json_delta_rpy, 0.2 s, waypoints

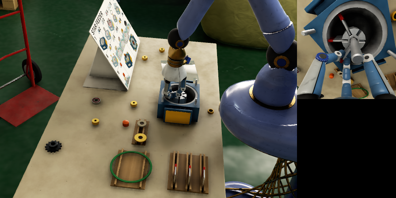R 419 16 78, 3 -4 -100, -67 74 -5, 1, tips 0 -11 145, 5 4 144, -6 4 144. Base. Camera 167 1191 980, 22 -76 -61, -95 -31 4

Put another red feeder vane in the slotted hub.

{"arm": {"position": {"x": 0.1, "y": 0.1, "z": -2.2}, "rotation": {"roll": 0.0, "pitch": -0.1, "yaw": 0.0}, "thumb": {"thumb_x": 0.0, "thumb_y": -1.0, "thumb_z": 0.0}, "index": {"index_x": 1.0, "index_y": 0.0, "index_z": 0.0}, "middle": {"middle_x": -1.0, "middle_y": 0.0, "middle_z": 0.0}}}
